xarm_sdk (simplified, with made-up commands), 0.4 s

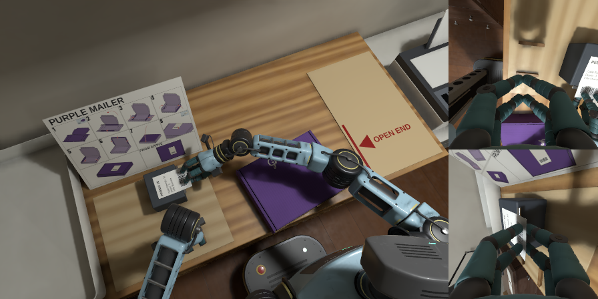R 517 291 87, 2 84 -54, -1 -54 -84, 0, tips 19 -7 132, 19 8 132, -19 7 132, -19 -8 131. L 325 339 160, 0 1 -100, 99 11 0, 0, tips 19 6 130, 19 -7 130, -19 -7 130, -19 6 130. Base. Camera 201 285 1030, 35 -14 -93, -38 -92 0
right.set_servo_cartesian([517.0, 290.9, 86.8, -122.7, -0.1, -1.0])
right.set_gripper_position(0)
right.move_thumb(18.7, -7.5, 131.6)
right.move_index(18.6, 8.0, 131.7)
right.move_middle(-18.6, 7.2, 132.0)
right.move_ring(-18.6, -8.3, 131.3)
left.set_servo_cartesian([325.1, 339.4, 159.7, 179.8, -0.5, 96.1])
left.set_gripper_position(0)
left.move_thumb(18.7, 5.8, 130.5)
left.move_index(18.6, -7.3, 130.1)
left.move_middle(-18.6, -6.9, 130.2)
left.move_ring(-18.6, 6.2, 130.0)
base.move(0.0, 0.0, 0.0)

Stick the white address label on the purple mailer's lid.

right.set_servo_cartesian([517.0, 291.1, 86.2, -122.8, 0.0, -1.0])
right.move_thumb(18.7, 1.6, 126.6)
right.move_index(18.6, -6.7, 123.6)
right.move_middle(-18.6, -9.4, 123.0)
right.move_ring(-18.6, 6.9, 123.0)
left.set_servo_cartesian([325.1, 339.5, 159.7, 179.9, -0.5, 96.1])
left.move_thumb(18.7, 3.4, 129.7)
left.move_index(18.6, -4.1, 128.6)
left.move_middle(-18.6, -3.7, 128.8)
left.move_ring(-18.6, 3.1, 128.6)
base.move(-0.1, -0.1, 0.0)
